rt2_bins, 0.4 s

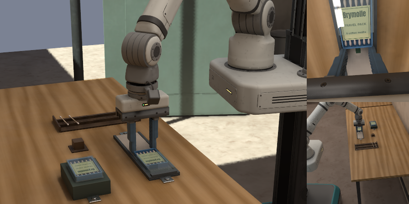R 499 439 22, 0 0 -100, 99 16 -1, 38. Camera 701 1487 487, -20 -93 -32, -98 21 0

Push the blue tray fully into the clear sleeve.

0 125 145 128 128 128 128 168
